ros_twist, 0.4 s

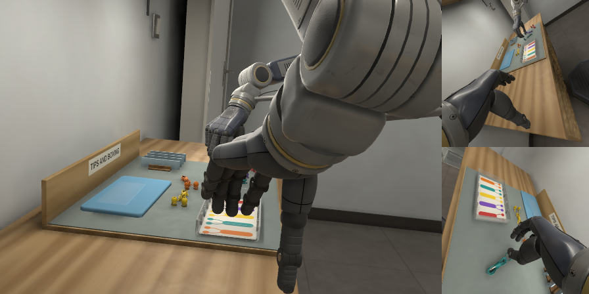R 437 -192 68, 0 3 -100, 51 86 2, 23, tips 15 29 124, 23 66 125, 6 67 125, -10 40 66, -21 39 59. L 349 393 146, 8 -18 -98, -40 89 -20, 96, tips 15 12 123, 21 -106 124, 4 -106 125, -13 -107 122, -28 -104 102. Base. Camera 358 780 313, 10 -97 -21, -99 -11 8

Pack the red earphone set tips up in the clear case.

right_twist: {linear: {x: -0.052, y: -0.127, z: 0.001}, angular: {x: -0.01, y: 0.00, z: -0.52}}
right_gripper: {position: 0.026}
right_thumb: {thumb_x: 0.000, thumb_y: 0.000, thumb_z: 0.000}
right_index: {index_x: 0.000, index_y: 0.000, index_z: 0.000}
right_middle: {middle_x: 0.000, middle_y: 0.000, middle_z: 0.000}
right_ring: {ring_x: 0.000, ring_y: 0.000, ring_z: 0.000}
right_little: {little_x: -0.001, little_y: 0.000, little_z: 0.003}
left_twist: {linear: {x: 0.000, y: -0.001, z: 0.000}, angular: {x: 0.00, y: 0.00, z: 0.00}}
left_gripper: {position: 0.096}
left_thumb: {thumb_x: 0.000, thumb_y: 0.000, thumb_z: 0.000}
left_index: {index_x: 0.000, index_y: 0.000, index_z: 0.000}
left_middle: {middle_x: 0.000, middle_y: 0.000, middle_z: 0.000}
left_ring: {ring_x: 0.000, ring_y: 0.000, ring_z: 0.000}
left_little: {little_x: 0.000, little_y: 0.000, little_z: 0.000}
cmd_vel: {linear: {x: 0.000, y: 0.000}, angular: {z: 0.000}}
